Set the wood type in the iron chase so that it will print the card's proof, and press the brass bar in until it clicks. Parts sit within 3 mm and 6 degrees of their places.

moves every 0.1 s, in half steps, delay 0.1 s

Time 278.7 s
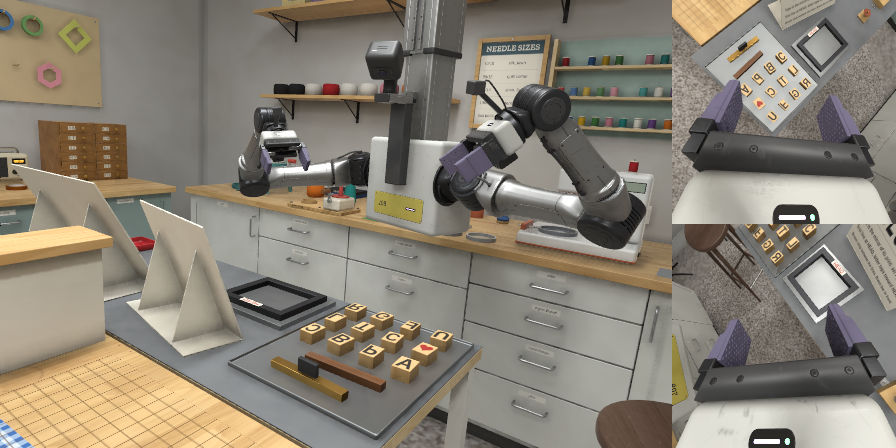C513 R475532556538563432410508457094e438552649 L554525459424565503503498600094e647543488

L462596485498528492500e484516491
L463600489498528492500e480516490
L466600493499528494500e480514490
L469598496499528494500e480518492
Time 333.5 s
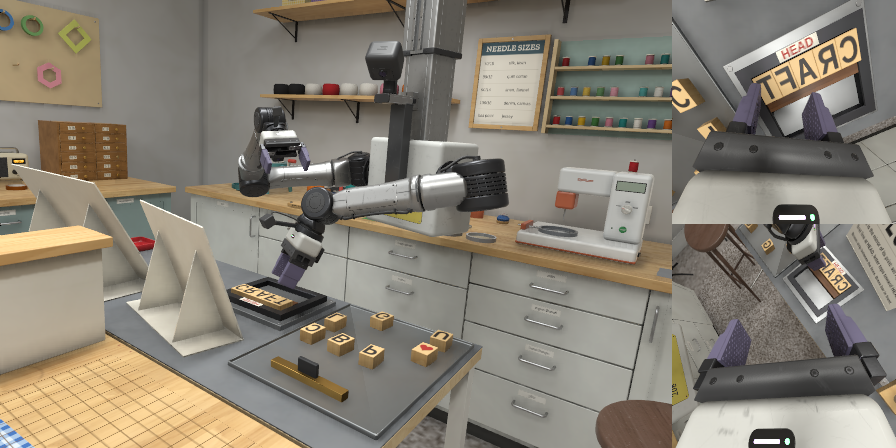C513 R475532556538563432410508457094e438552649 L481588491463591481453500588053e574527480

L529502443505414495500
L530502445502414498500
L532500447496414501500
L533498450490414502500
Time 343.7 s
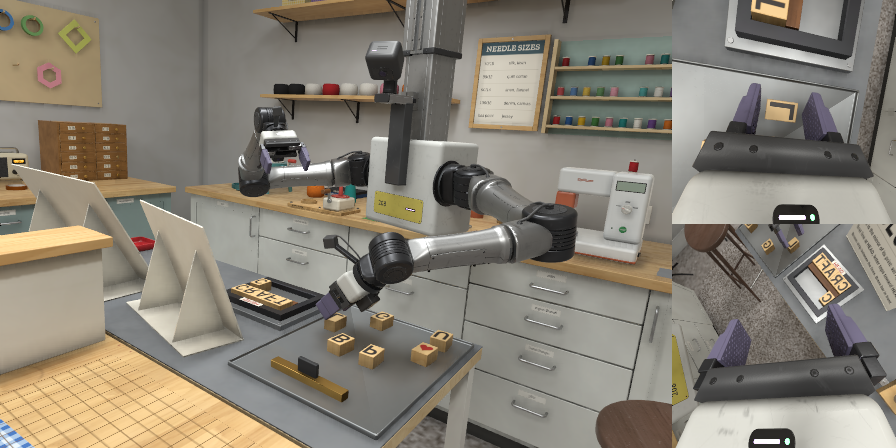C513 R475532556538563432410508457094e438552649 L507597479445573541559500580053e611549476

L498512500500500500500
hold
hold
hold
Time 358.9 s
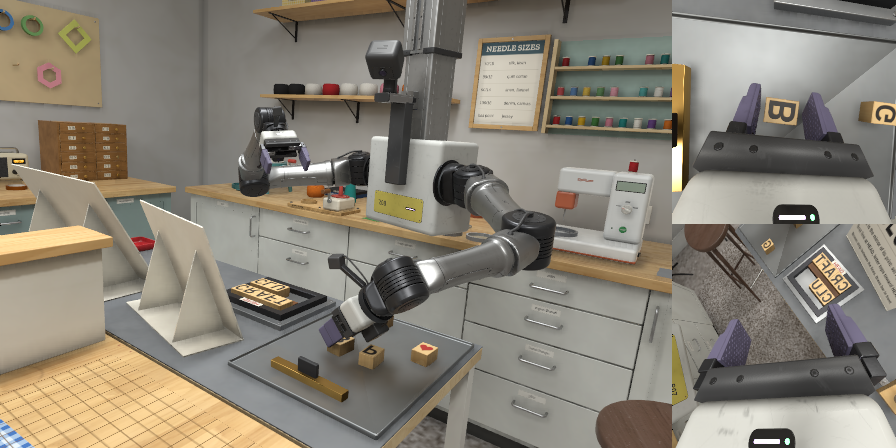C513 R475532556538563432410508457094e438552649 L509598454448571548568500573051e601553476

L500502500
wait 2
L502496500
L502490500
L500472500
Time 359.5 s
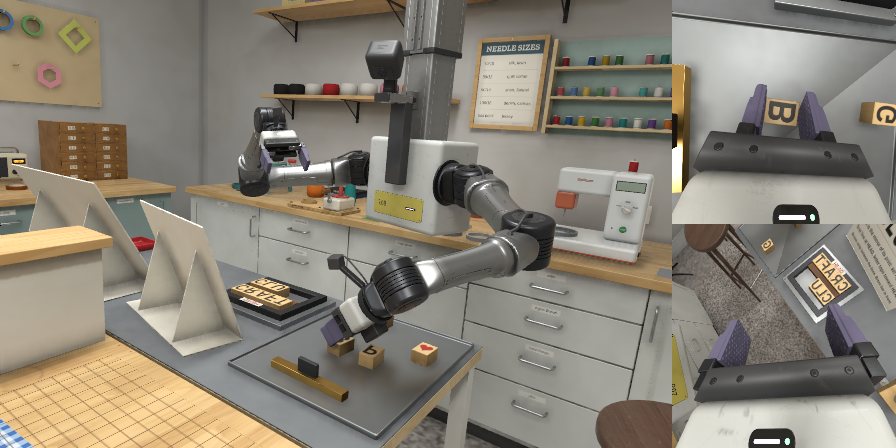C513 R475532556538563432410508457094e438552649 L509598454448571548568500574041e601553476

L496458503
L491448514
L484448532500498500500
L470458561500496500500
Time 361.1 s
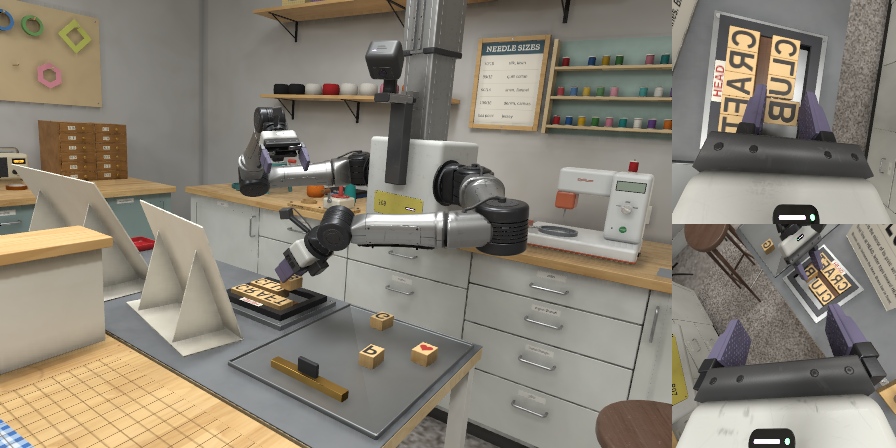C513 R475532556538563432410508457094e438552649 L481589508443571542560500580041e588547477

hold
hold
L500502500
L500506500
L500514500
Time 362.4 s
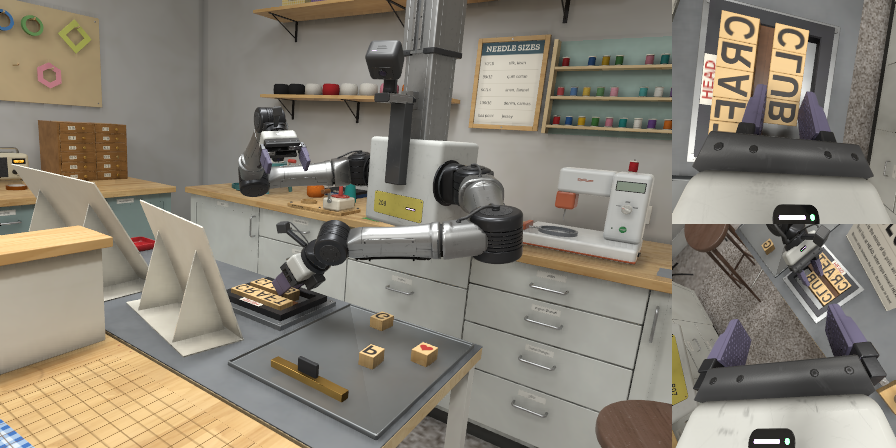C513 R475532556538563432410508457094e438552649 L480596508443571542560500580041e586551477

hold
hold
hold
hold
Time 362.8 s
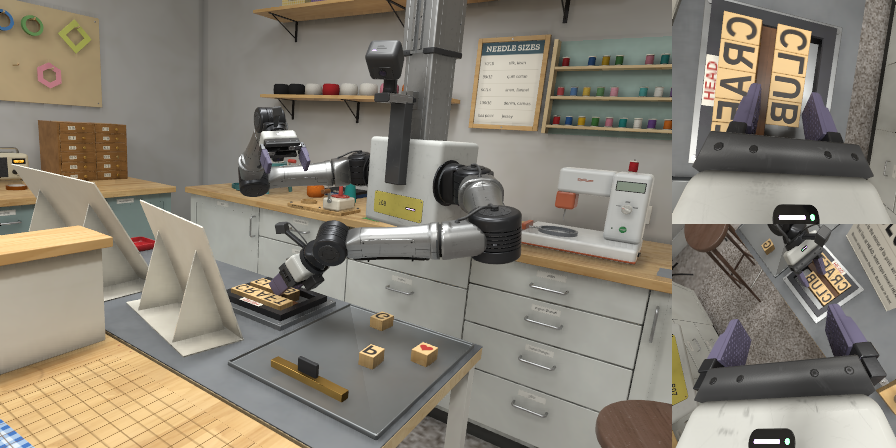C513 R475532556538563432410508457094e438552649 L479597508443571542560500580053e585552477

L500500500
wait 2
L500496500
L500492500
L500480500
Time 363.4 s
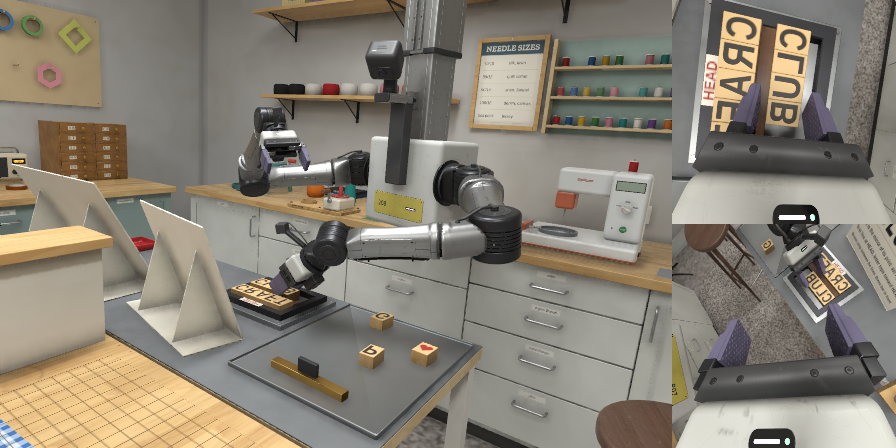C513 R475532556538563432410508457094e438552649 L479596508443571542560500580053e585552477

L502472498500496498500e504478497
L507466493497488496500e509464494
L515468483494478493500
L530476467493458485500
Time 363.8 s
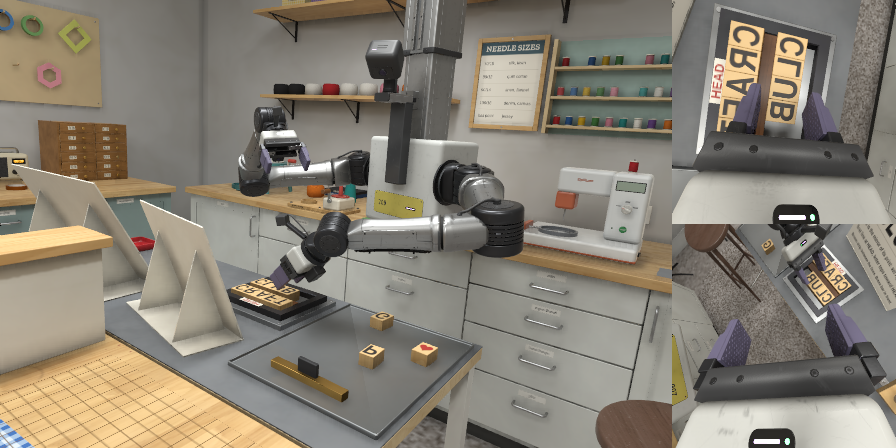C513 R475532556538563432410508457094e438552649 L480591507442571540557500582053e586547477

L542484455491440477500
L552496445492428473500
L557502437494420471500
L560504435498418472500
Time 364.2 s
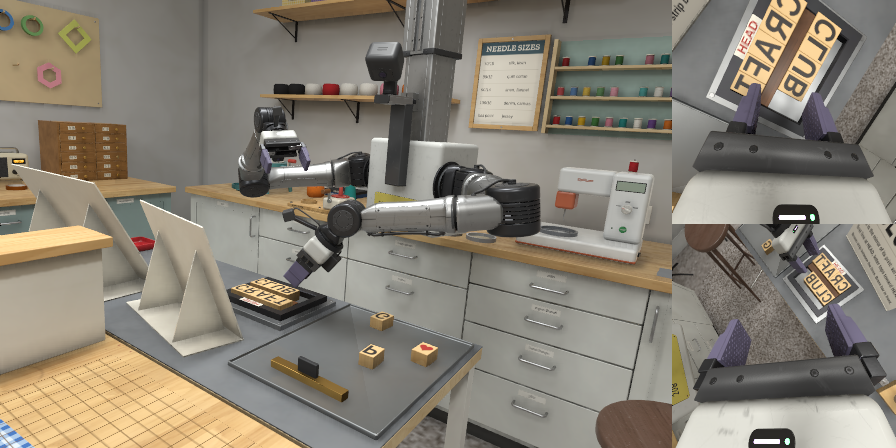C513 R475532556538563432410508457094e438552649 L488588499443581513522499598053e593537476

L562504432503416475500
L564504434506416480500
L566502434505416485500
L570502435506416489500e531490500
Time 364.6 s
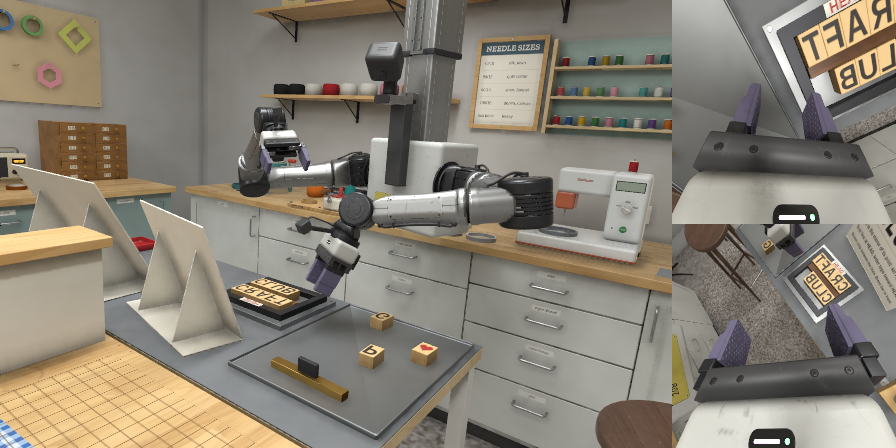C513 R475532556538563432410508457094e438552649 L502588483461590482456499590053e600534475

L570502435507416493500
L573502436503418495500
L574502440498418498500
L574500442492418502500
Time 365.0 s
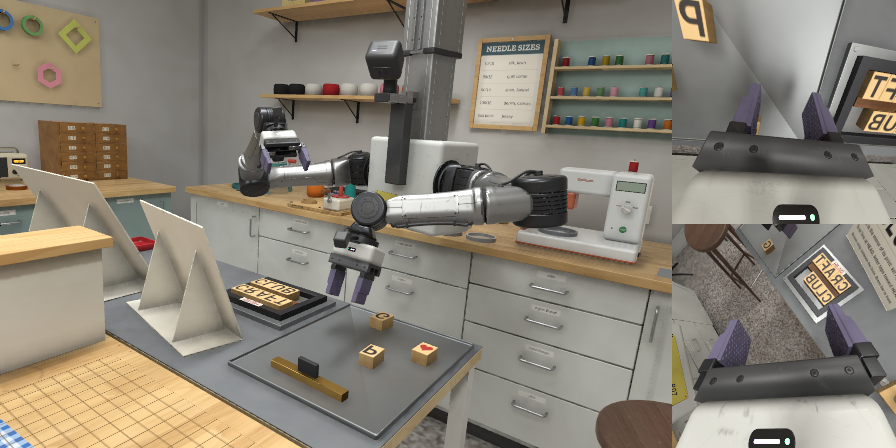C513 R475532556538563432410508457094e438552649 L517589470481593467413500550053e607534476

L576500444488416502500e529502502
L576498444484416501500e521500502
L573496446481418498500e513498502
L574498450478418494500e500500500
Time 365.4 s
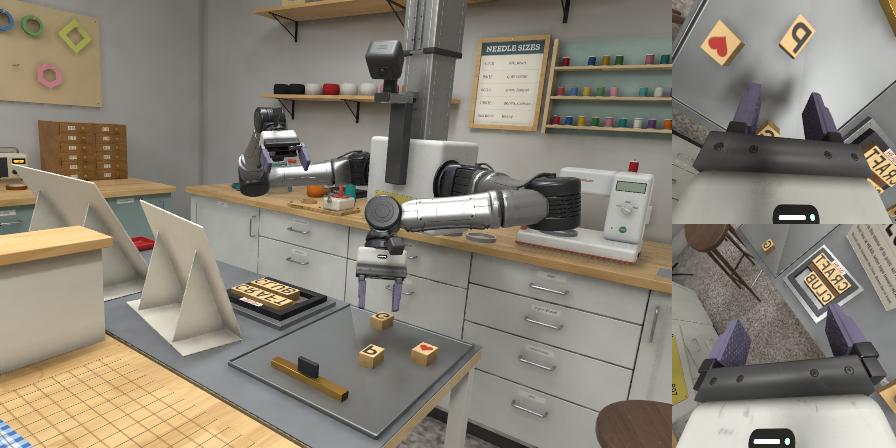C513 R475532556538563432410508457094e438552649 L533588458503589454400500492053e612534476

L572500453476418491500
L567506456475422487500
L557516460478430484500
L543524471485446487500
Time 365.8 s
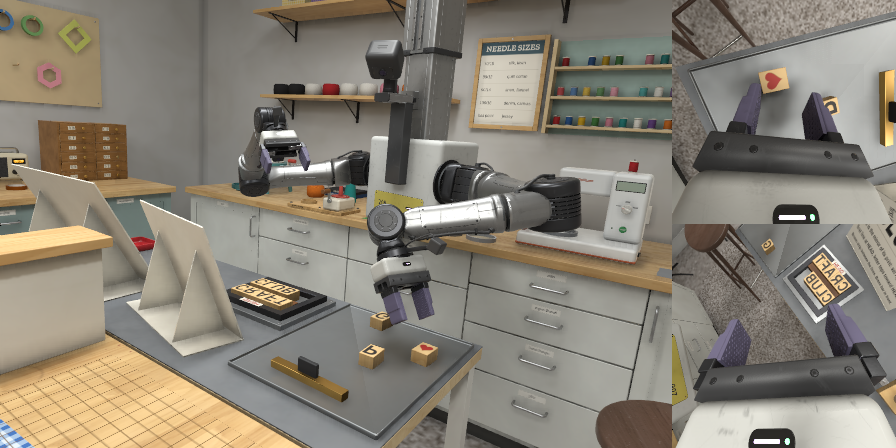C513 R475532556538563432410508457094e438552649 L546588449533580450417500445053e610535476

L529526482490464490500
L515522493494482493500
L504512497
L500506500500498500500
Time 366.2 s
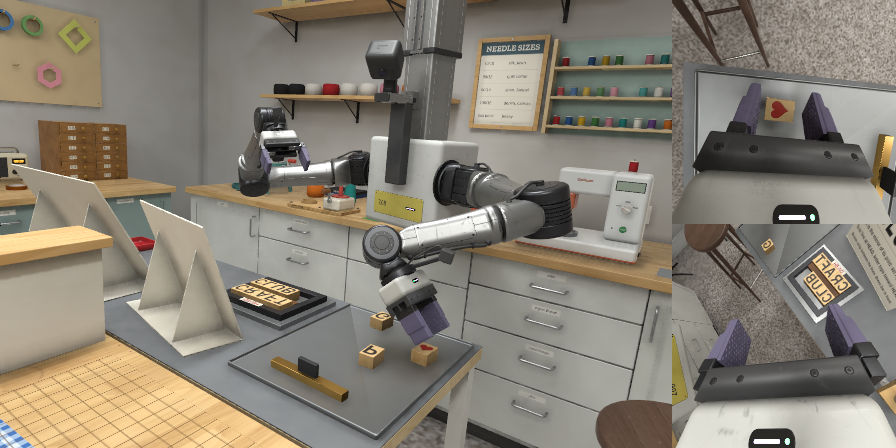C513 R475532556538563432410508457094e438552649 L552593445553573456436500423053e606538475

hold
hold
hold
L500504500
L500510500
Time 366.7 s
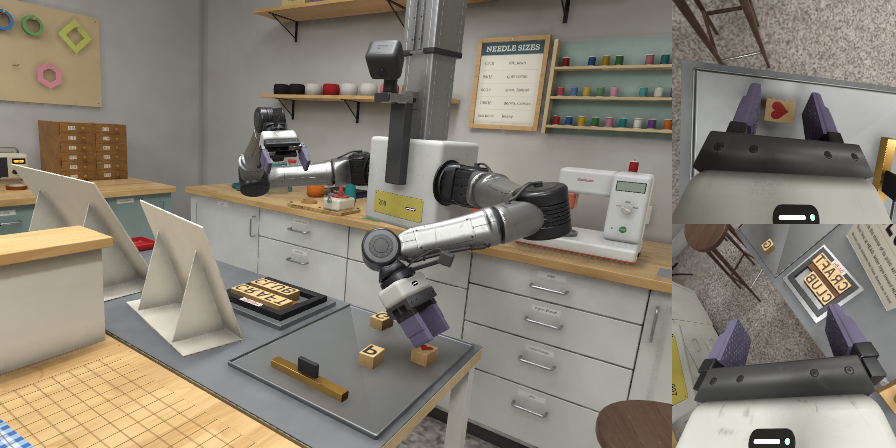C513 R475532556538563432410508457094e438552649 L552594445553573456437500423053e606538475

L500520500
L498526500502500500477
L498520502
L500510502500500500500
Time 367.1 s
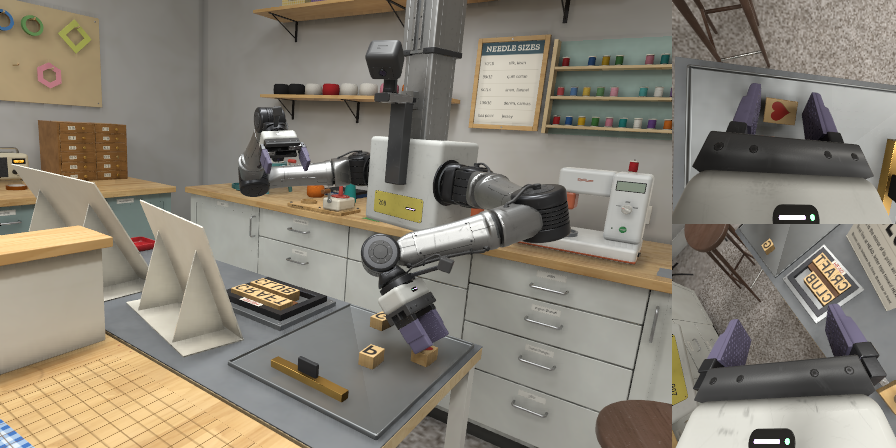C513 R475532556538563432410508457094e438552649 L552598445553573457437500423052e605540475

L500504500
hold
hold
L500498500
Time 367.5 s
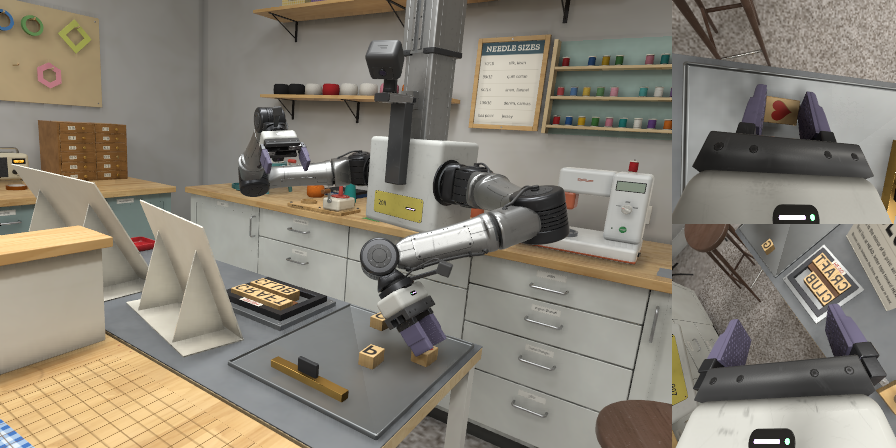C513 R475532556538563432410508457094e438552649 L552598445553573457437500423041e605540475

L500490500
L500472500
Re500502500 L500456500500502500500e508476500
L493448504503510504500
L484450509505522505500
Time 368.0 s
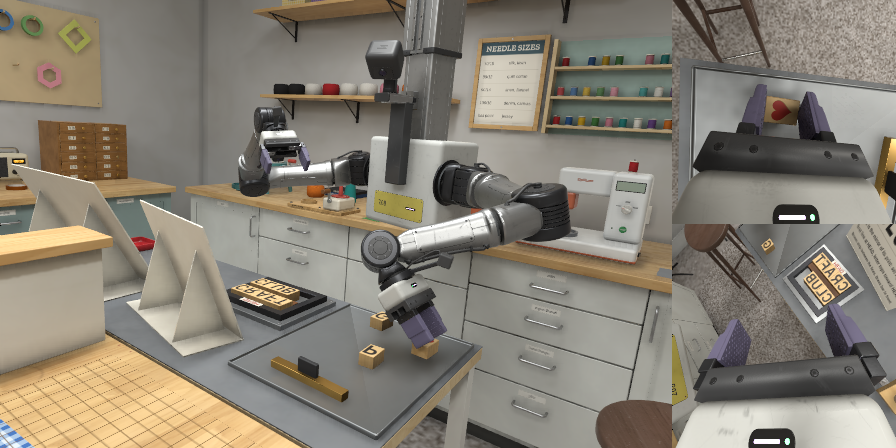C513 R475532556538563432410508457094e438552649 L552592445552573456436500424041e607536476

L467462521512542510500
L455478531517560513500
L444492538521574514500
L439500541525580511500
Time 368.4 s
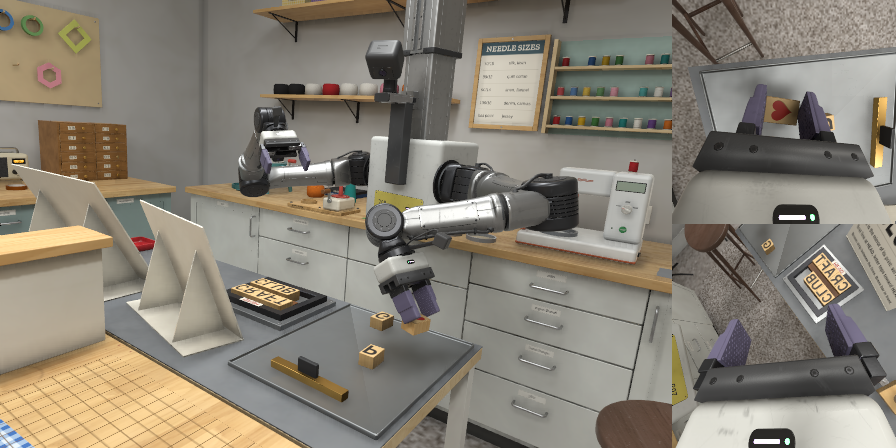C513 R475532556538563432410508457094e438552649 L545585450530581450414500449041e612534476

L435504544524582507500e511496502
L432504548523582503500e504490501
L431502551520582500500
L431502553516582499500
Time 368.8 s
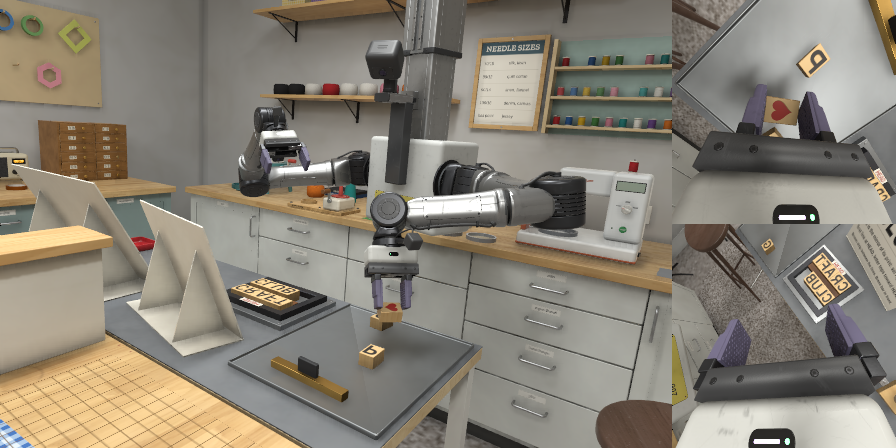C513 R475532556538563432410508457094e438553649 L531586460498590456400501506041e612533476

L433500552512584500500
L433502554506584499500
L434500558502584500500e475496497
L437502560498582502500e471496498
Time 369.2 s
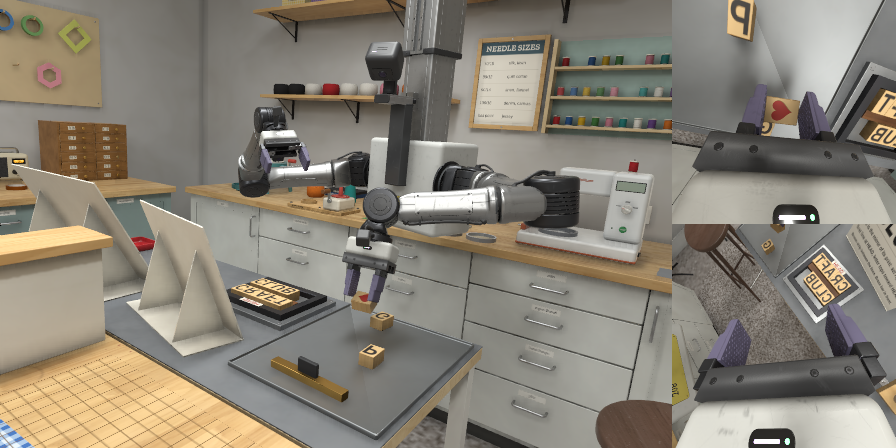C513 R475532556538563432410508457094e438552649 L517586471477593470421501561041e608533476

L437500560495582507500e477498498
L439500561494582511500e477504498
L443496563495584515500
L445496562498584519500
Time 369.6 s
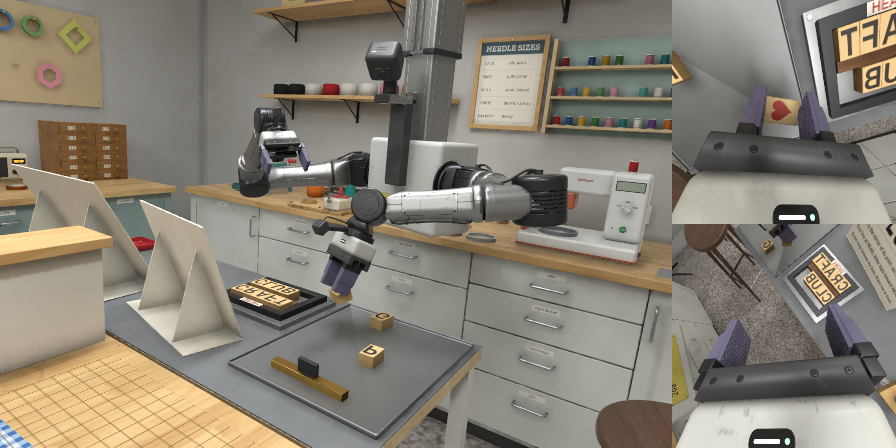C513 R475532556538563432410508457094e438552649 L504586484459590486469500595041e603533475

L445500560501582524500
L447500560504582528500
L452504557508578527500
L459508549509570525500
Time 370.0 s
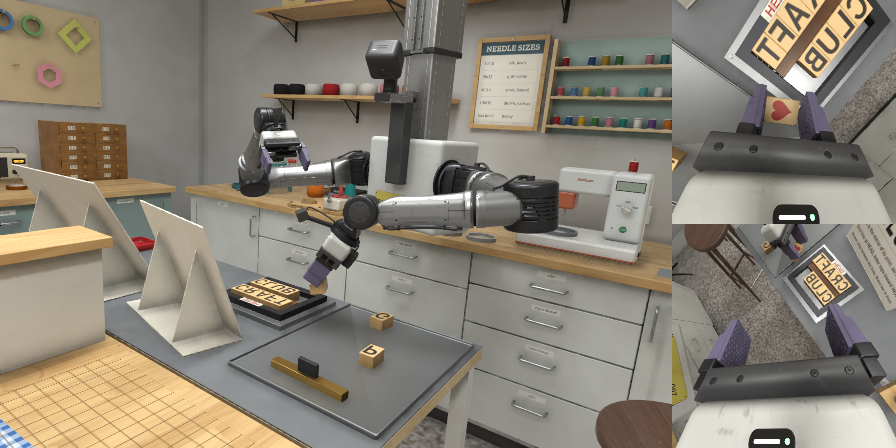C513 R475532556538563432410508457094e438552649 L493586496444582516528500596041e598539475

L469514537508552519500
L480516522507534513500
L490512512503518505500e484510501
L497508505502508502500
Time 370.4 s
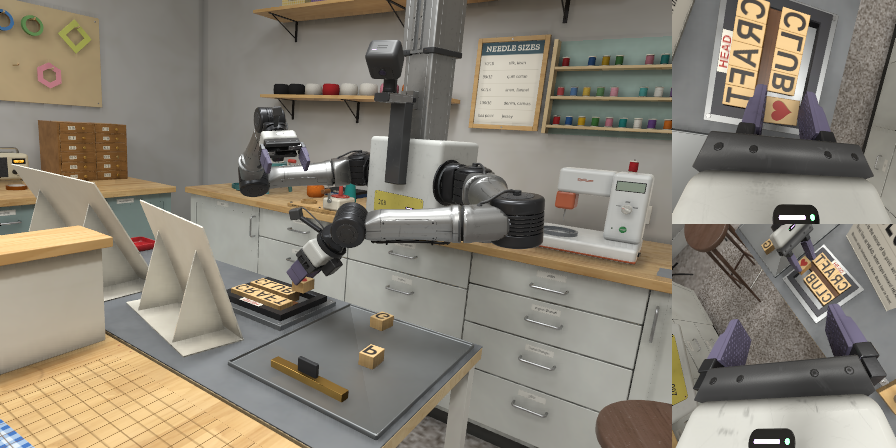C513 R475532556538563432410508457094e438552649 L488588503445573540558500581041e593544476

hold
hold
hold
L502506500
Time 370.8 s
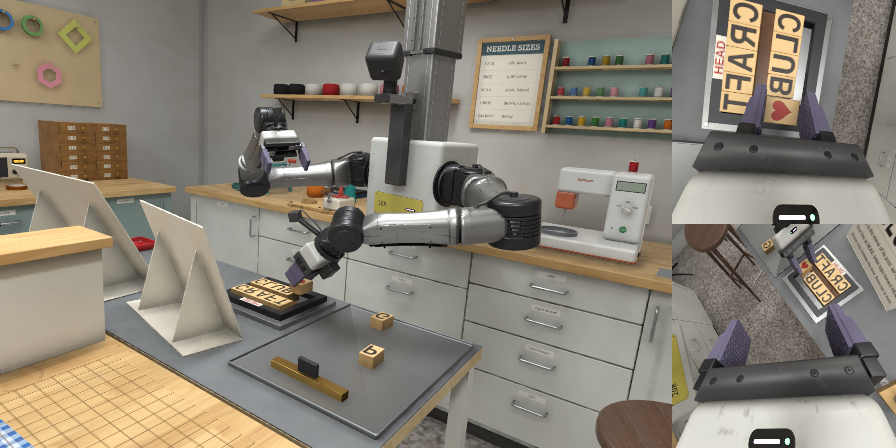C513 R475532556538563432410508457094e438552649 L487589504445573541560500580041e593544476

L502510500
L500516500
L500516500
L498512500
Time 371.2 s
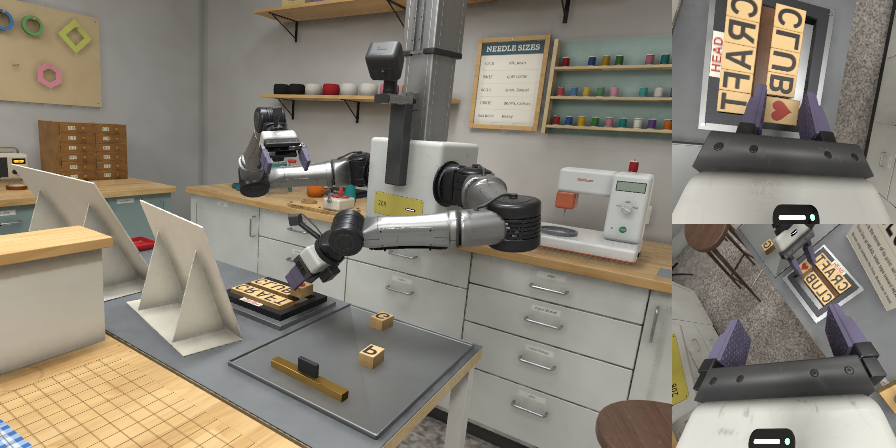C513 R475532556538563432410508457094e438552649 L487592504445573541560500580041e593546476

L498506500
L496502503
hold
L498502502
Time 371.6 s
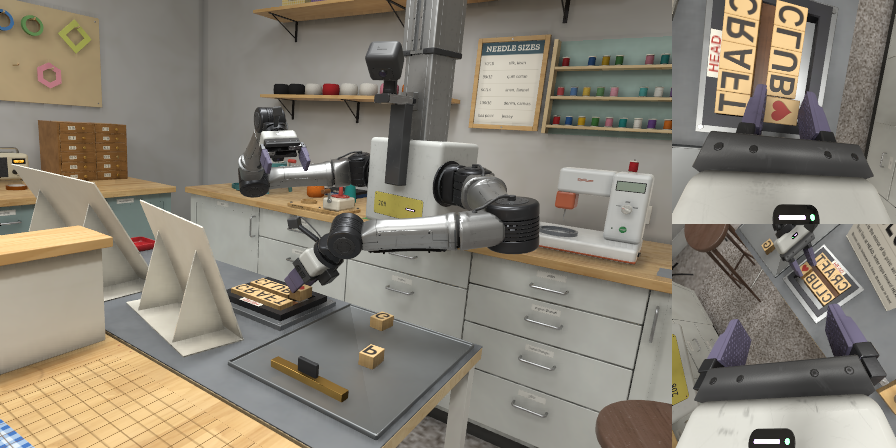C513 R475532556538563432410508457094e438552649 L487592504445573541559500580041e592546476

L498506500
L500514500
L500518500
L500518498
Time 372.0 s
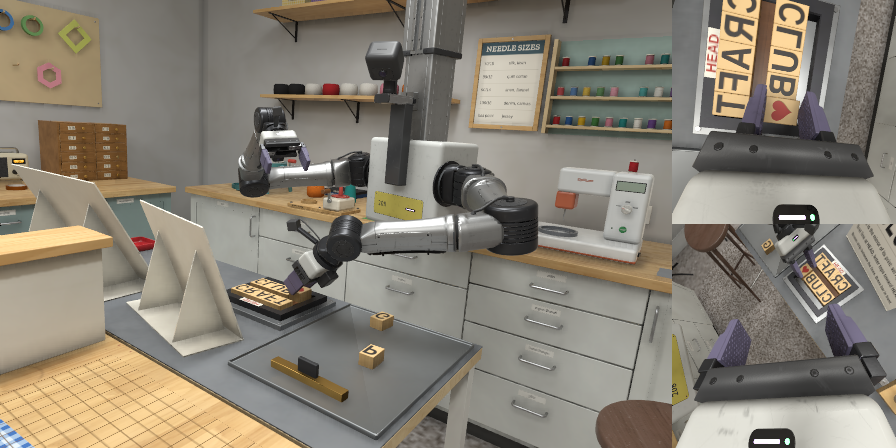C513 R475532556538563432410508457094e438552649 L487595504445573541559500580041e592547476

L497514495
L497508495
L497504495500500500512
hold
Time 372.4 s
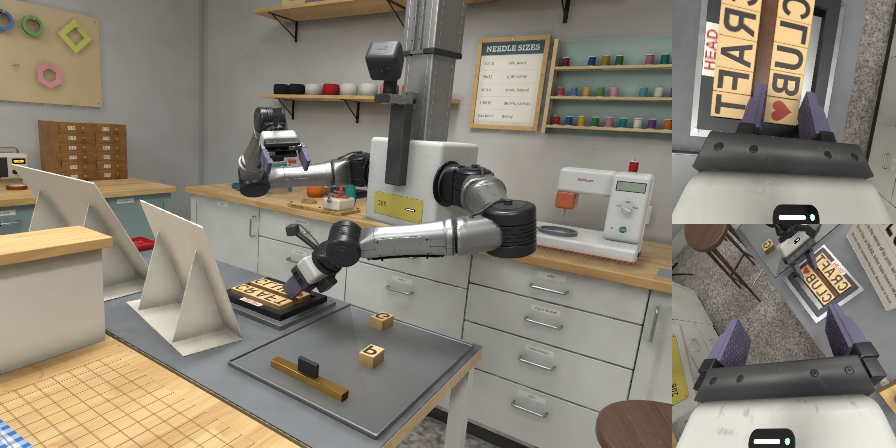C513 R475532556538563432410508457094e438552649 L486596503445573541560500580041e592548476

hold
hold
L498500500
hold
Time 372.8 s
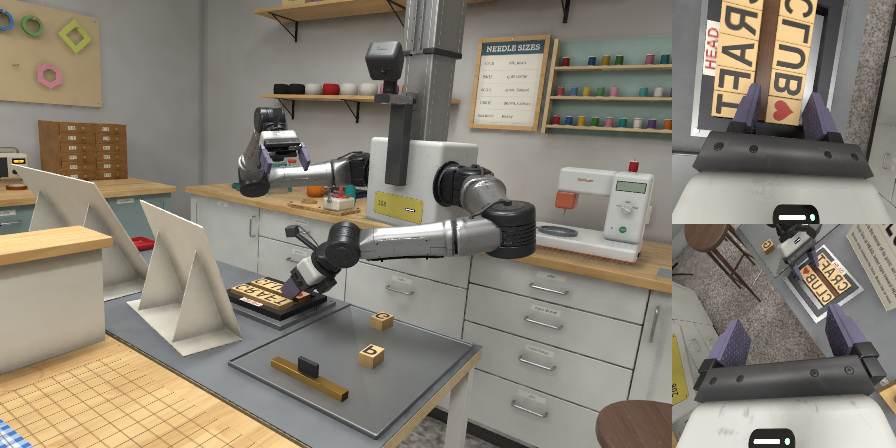C513 R475532556538563432410508457094e438552649 L486597503445573541560500580053e591548476

hold
hold
L500494500
L500488500
L500476500
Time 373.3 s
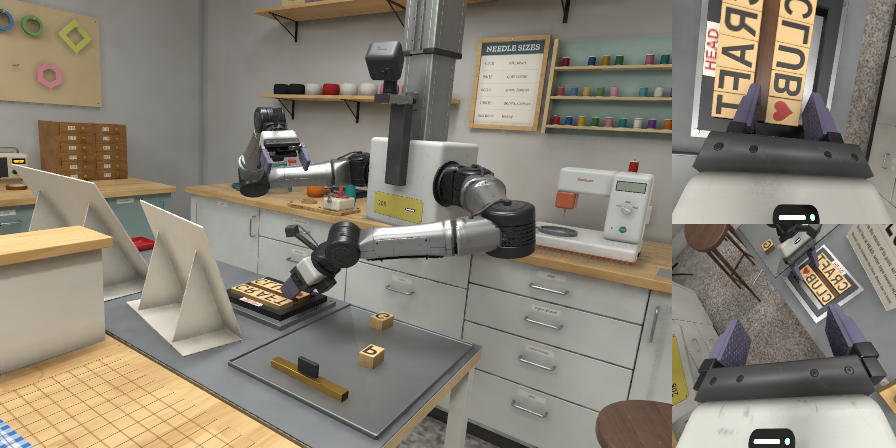C513 R475532556538563432410508457094e438552649 L486596503445573541560500580053e591548476

L501464496498498498500
L502456479497490496500
L502458459494478491500
L505470424491458484500
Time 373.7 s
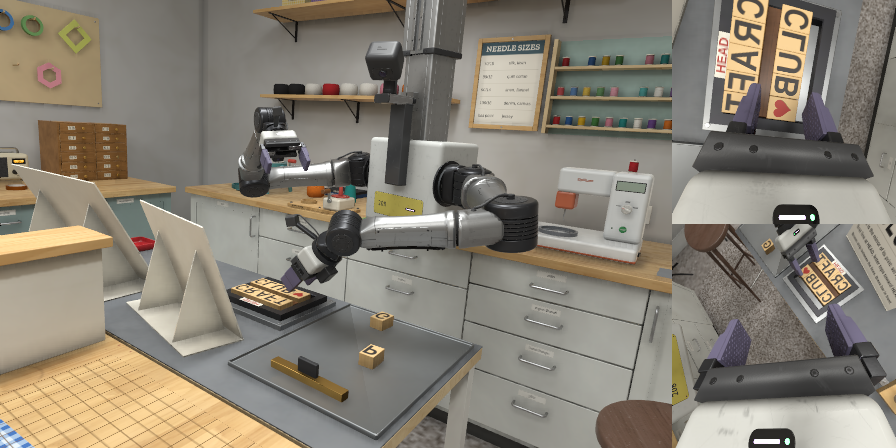C513 R475532556538563432410508457094e438552649 L486589500445575537555500583053e593543476

L507482393489442478500
L510494367493428477500e498460500
L513500354496422478500
L516502350498420488500
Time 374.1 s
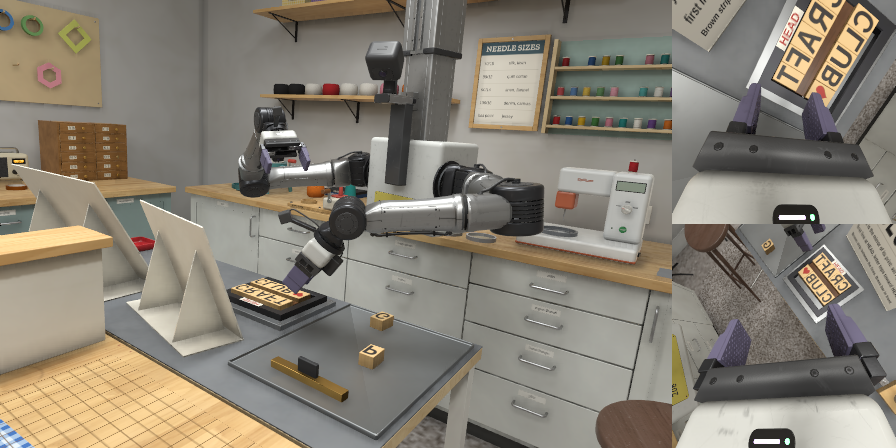C513 R475532556538563432410508457094e438552649 L488586477447584509515499599053e593535476

L518502349499420496500
L520500349496418509500
L523500352491420516500e500498500
L525506360486424523500e500504500
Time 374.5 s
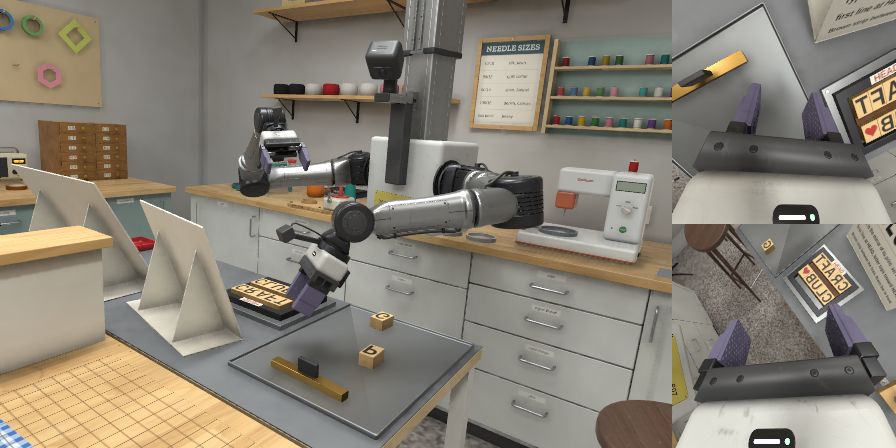C513 R475532556538563432410508457094e438552649 L492586446450584478459500591053e593535476

L522512375480432524500e490510500
L518520407481446518500
L510520441486464513500
L504516471491482508500
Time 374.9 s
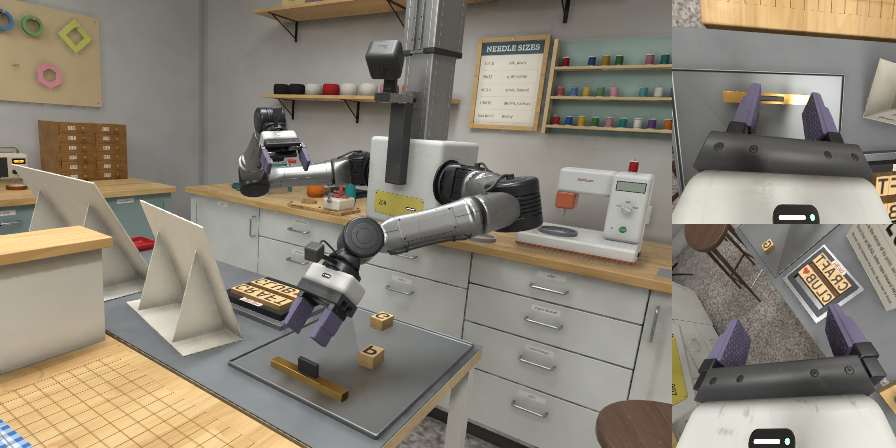C513 R475532556538563432410508457094e438552649 L496588423456573448424500565053e591537476

L502512489496494503500
hold
hold
hold
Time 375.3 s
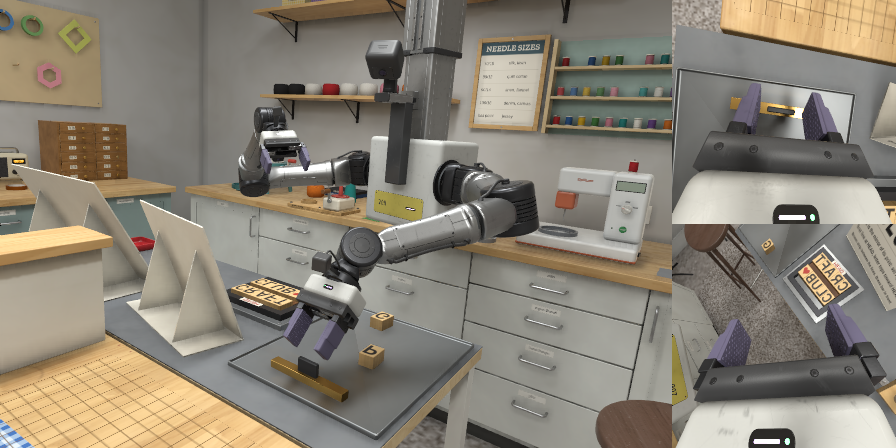C513 R475532556538563432410508457094e438552649 L496590421457571444421500561053e590538476

L500504500
L500510500
L500520500
L500530500500502500500
L500534500
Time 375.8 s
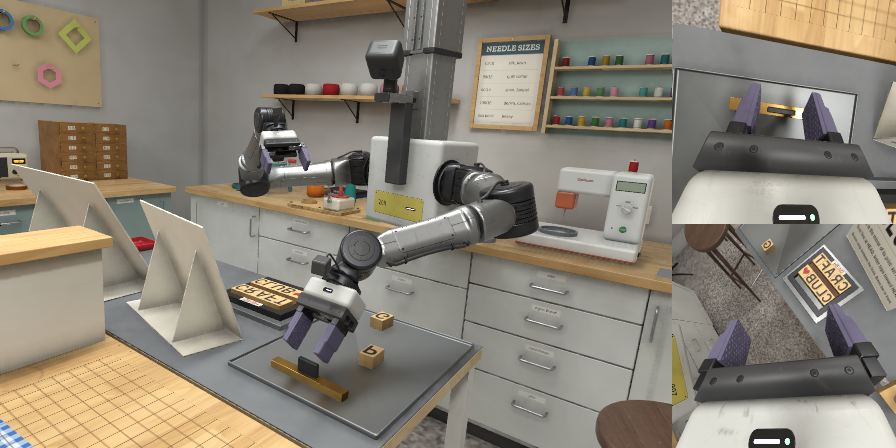C513 R475532556538563432410508457094e438552649 L496593421457571444421500561053e590540476

L500532500
L500522500
L500510500
hold
